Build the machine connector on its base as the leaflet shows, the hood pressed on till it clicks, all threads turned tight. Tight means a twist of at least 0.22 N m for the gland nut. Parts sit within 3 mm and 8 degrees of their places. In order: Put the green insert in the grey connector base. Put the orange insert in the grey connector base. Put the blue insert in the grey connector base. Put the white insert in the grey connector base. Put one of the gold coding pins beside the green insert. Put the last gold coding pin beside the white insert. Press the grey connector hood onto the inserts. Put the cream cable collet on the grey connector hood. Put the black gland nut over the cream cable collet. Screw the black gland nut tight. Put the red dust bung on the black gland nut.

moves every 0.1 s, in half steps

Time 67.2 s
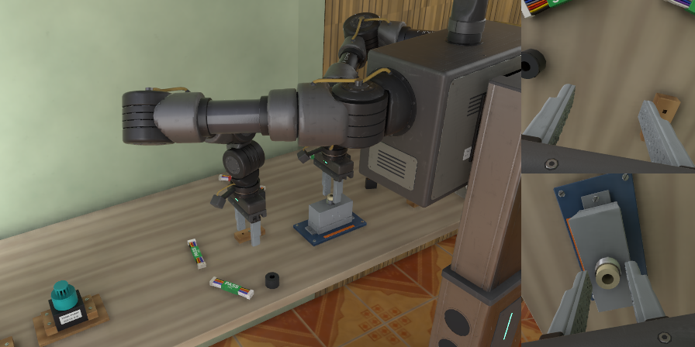C530 R544687541500600500450500587034e567593590 L489691506501600500450500586064e447595471

R503482502
R510476507
R520478513
R539486528
R560494543
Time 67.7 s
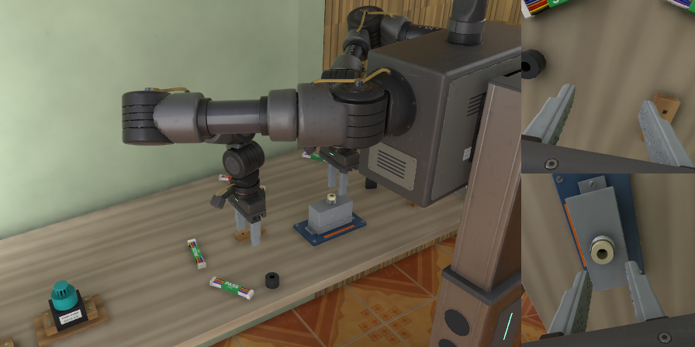C530 R549683544500600500450500587034e569589594 L488692506501600500450500586064e447595471

R585500560e553488566
R602500574e570488579
R611500578 Le499492504
R610500577
R596504569
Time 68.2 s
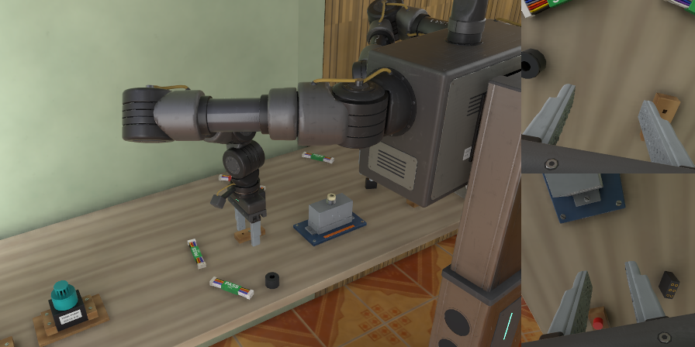C530 R571683560500600500450500587034e587588612 L489691506501600500450500586064e447593471

R580510557
R556516538
R533516523
R514512511
R505506504
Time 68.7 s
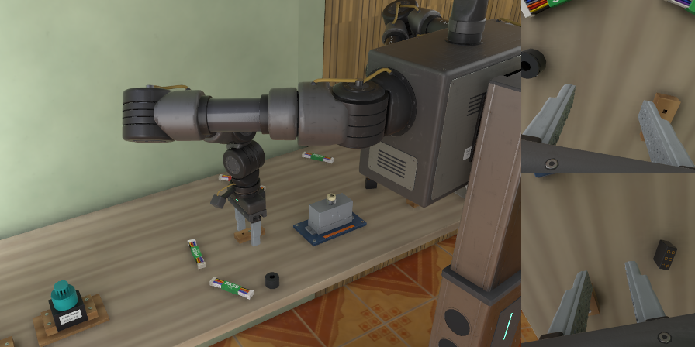C530 R584686569500600500450500587034e600591622 L489691506501600500450500586064e447594471

hold
hold
hold
B496500501
B483500502
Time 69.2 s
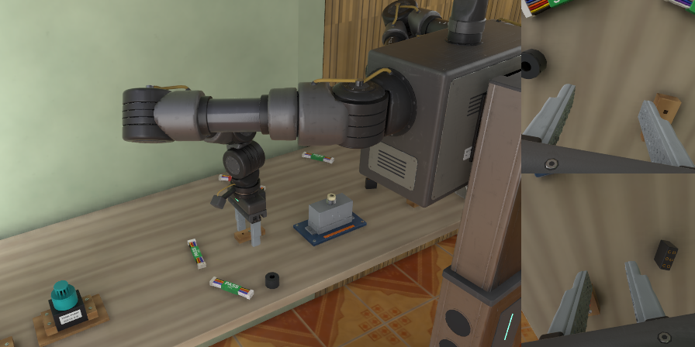C530 R584686569500600500450500587034e600592621 L489692505501600500450501586064e448594471

B467500504
B455500506
R509494489 B452500508
B456500507
B469500505
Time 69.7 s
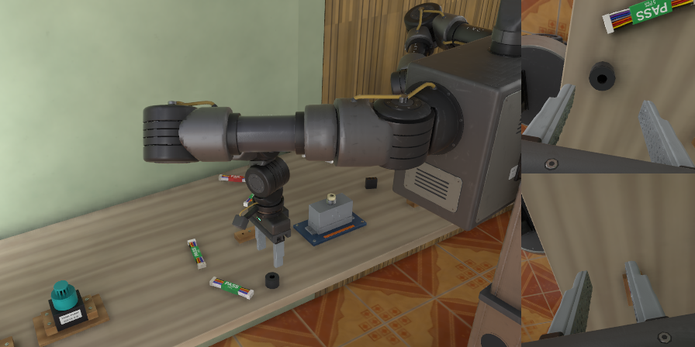C530 R597685549500600501448499586034e610591605 L503691484500600500448500585064e460594451

B487500502
hold
hold
hold
hold
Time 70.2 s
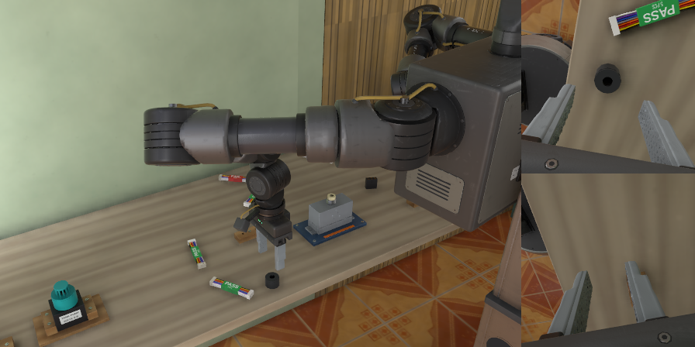C530 R597686549500600500448500585034e611591602 L502692484501600500448501585064e462594448

hold
L500500500
hold
hold
hold
